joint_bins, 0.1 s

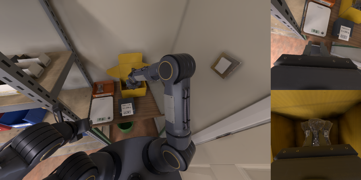R joints -26 42 -14 95 -34 29 42, 573 -94 931, 41 0 -91, -1 -100 -1, 17. L joints -43 -37 1 140 -33 68 57, 242 189 1082, 48 -6 -87, 10 -99 12, 28. Torso joints 516. Base. Head -11 50. Camera 47 -14 1525, 62 -12 -77, -19 -98 0

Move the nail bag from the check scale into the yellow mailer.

128 129 127 128 128 127 129 107 128 128 128 128 128 128 128 64 128 128 128 128 128 128
